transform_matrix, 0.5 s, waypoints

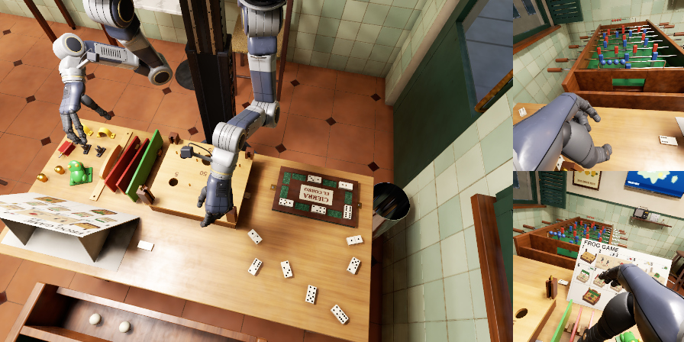R 330 -271 1054, 30 40 -87, 95 -23 22, 96, tips 15 -12 123, 21 106 124, 4 106 125, -13 107 122, -28 104 102. L 555 90 1006, 15 -45 -88, -95 -32 0, 26, tips 15 -19 124, 15 -75 125, 6 -43 74, -10 -40 66, -21 -39 59. Base. Camera 833 253 1789, -48 -3 -88, -9 100 2
right matrix: 0.109 0.948 0.298 0.330 0.886 -0.229 0.403 -0.271 0.450 0.220 -0.865 1.054; gripper: 0.096; thumb: 0.015 -0.012 0.123; index: 0.021 0.106 0.124; middle: 0.004 0.106 0.125; ring: -0.013 0.107 0.122; little: -0.028 0.104 0.102
left matrix: 0.282 -0.947 0.151 0.555 -0.833 -0.320 -0.452 0.090 0.476 0.002 -0.879 1.006; gripper: 0.026; thumb: 0.015 -0.019 0.124; index: 0.015 -0.075 0.125; middle: 0.006 -0.043 0.074; ring: -0.010 -0.040 0.066; little: -0.021 -0.039 0.059
base: 0.000 0.000 0.000

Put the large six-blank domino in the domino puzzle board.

right matrix: 0.108 0.948 0.299 0.330 0.886 -0.228 0.403 -0.271 0.451 0.221 -0.865 1.054
left matrix: 0.003 -1.000 0.001 0.593 -0.881 -0.003 -0.473 -0.047 0.473 0.000 -0.881 0.969; thumb: 0.014 -0.019 0.124; index: 0.015 -0.076 0.125
